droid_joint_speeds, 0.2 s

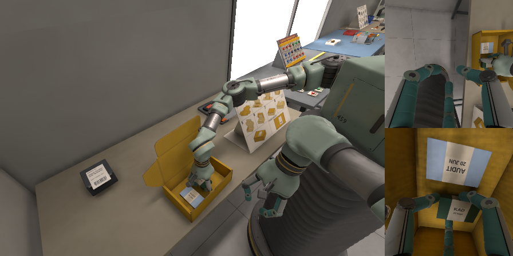R joints 79 14 -101 68 -121 87 -78, 573 -69 24, 0 0 -100, 32 -95 0, 54, tips 0 -28 145, 27 15 146, -39 23 146. L joints 108 36 -104 128 -126 95 40, 444 135 229, 28 1 -96, 87 -42 25, 36, tips 0 26 147, 22 -13 146, -22 -13 146. Torso joints 396. Base. Camera 626 357 703, -5 -77 -64, -99 11 -6

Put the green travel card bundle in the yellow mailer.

[-0.01, 0.00, 0.00, 0.00, 0.00, -0.01, 0.00, 0.61, 0.000, -0.015, 0.001, 0.045, 0.010, 0.010, -0.051, 0.015, 0.006, 0.00, 0.00, 0.00, 0.00, 0.00, 0.00, 0.00, 0.74, 0.000, 0.000, 0.000, 0.000, 0.000, 0.000, 0.000, 0.000, 0.000, 0.000, 0.000, 0.000, 0.00]
